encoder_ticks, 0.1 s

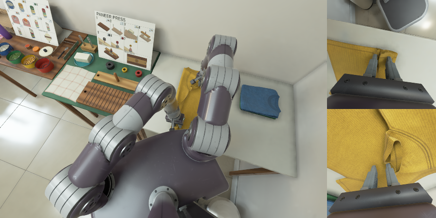R joints 36 66 19 71 -15 19 50, 434 -479 24, 3 -12 -99, 95 31 -1, 26. L joints -60 71 4 90 51 15 -30, 243 -213 25, -13 -18 -97, 64 74 -22, 26. Torso joints 815. Base. Camera 0 -26 869, 40 -16 -90, -37 -93 0
2452,2804,2259,2857,1876,2259,2620,26,1371,2861,2088,3071,2625,2224,1704,26,815,0,0,2048

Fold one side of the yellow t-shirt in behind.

2471,2782,2281,2884,1846,2237,2632,26,1367,2853,2115,3049,2714,2239,1624,26,815,0,0,2048
